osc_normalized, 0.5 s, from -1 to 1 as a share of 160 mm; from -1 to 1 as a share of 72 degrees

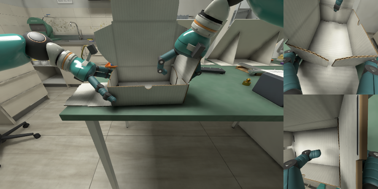R 538 -104 68, 32 28 -91, 7 -96 -27, 46, tips 0 -31 129, 12 31 131, -12 33 131. L 527 89 34, 9 -82 -56, -99 -11 -1, 126, tips 0 89 137, 12 -85 140, -12 -84 141. Base. Head 0 32. Camera 198 0 202, 85 0 -52, 0 -100 0

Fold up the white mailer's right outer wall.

[0.010, -0.373, 0.031, 0.033, 0.049, 0.019, 0.33, 0.000, 0.000, 0.000, 0.000, 0.000, 0.000, 0.000, -0.011, -0.004, 0.000, 0.000, 0.000, -0.001, 0.003, 0.003, -1.00, 0.000, 0.000, 0.000, 0.000, 0.000, 0.000, 0.000, 0.000, 0.000, 0.000, 0.000, 0.000, 0.000, 0.000]
